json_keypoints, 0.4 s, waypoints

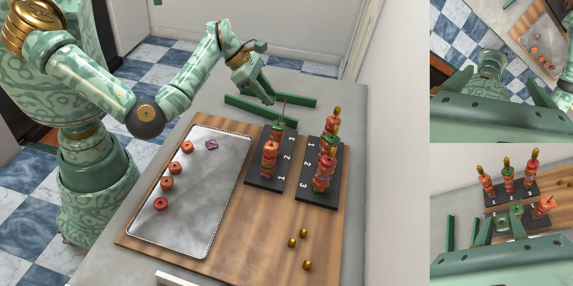R 613 -294 1022, 60 -35 -71, -51 -86 0, 34. L 343 -67 1237, 0 0 -100, 0 -100 0, 110. Base. Camera 340 -984 1539, 12 71 -69, 98 -17 0
{"right": {"points": [540.6, -252.2, 1107.9, 626.9, -271.0, 1022.3, 599.2, -317.9, 1022.0]}, "left": {"points": [342.9, -66.7, 1357.2, 342.6, -131.8, 1237.2, 342.5, -1.8, 1237.2]}, "base": [0.0, 0.0, 0.000]}

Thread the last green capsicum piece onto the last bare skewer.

{"right": {"points": [597.8, -234.2, 1099.3, 684.4, -253.3, 1014.3, 658.0, -298.8, 1013.8]}, "left": {"points": [342.6, -66.8, 1357.2, 342.2, -131.9, 1237.3, 342.2, -1.9, 1237.2]}, "base": [0.1, 0.1, 0.000]}
